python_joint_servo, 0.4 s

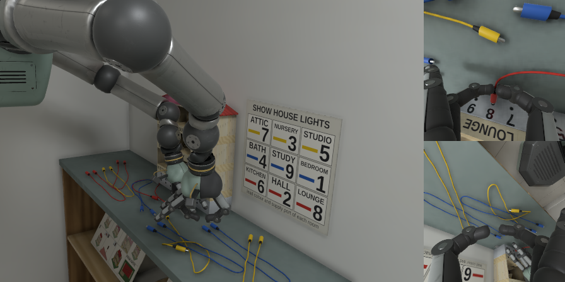R joints 86 79 -114 120 -51 -10 -15, 415 -344 130, 16 20 -97, -76 65 0, 13, tips 0 -16 128, 23 103 129, 0 14 131, -23 103 129. L joints 61 15 -93 77 -55 -25 57, 527 -31 20, 16 -22 -96, -6 97 -24, 1, tips 0 11 128, 23 -93 137, 0 -8 130, -23 -90 139. Torso joints 873. Base. Camera -3 -1067 542, 50 83 -25, 86 -51 4
right.servo_j([1.508, 1.374, -1.993, 2.086, -0.887, -0.182, -0.258])
right.gripper.move(0.013)
right.move_thumb(0.000, -0.016, 0.128)
right.move_index(0.023, 0.103, 0.129)
right.move_middle(0.000, 0.014, 0.131)
right.move_ring(-0.023, 0.103, 0.129)
left.servo_j([1.070, 0.256, -1.625, 1.347, -0.963, -0.435, 0.988])
left.gripper.move(0.001)
left.move_thumb(0.000, 0.011, 0.128)
left.move_index(0.023, -0.093, 0.137)
left.move_middle(0.000, -0.008, 0.130)
left.move_ring(-0.023, -0.090, 0.139)
torso.move(0.873)
base.move(0.000, 0.000, 0.000)

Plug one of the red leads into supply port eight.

right.servo_j([1.508, 1.373, -1.993, 2.085, -0.887, -0.181, -0.258])
right.move_middle(0.000, 0.015, 0.131)
left.servo_j([1.071, 0.247, -1.625, 1.313, -0.954, -0.419, 0.967])
left.gripper.move(0.000)
left.move_thumb(0.000, 0.010, 0.127)
left.move_index(0.023, -0.095, 0.136)
left.move_middle(0.000, -0.005, 0.129)
left.move_ring(-0.023, -0.089, 0.139)
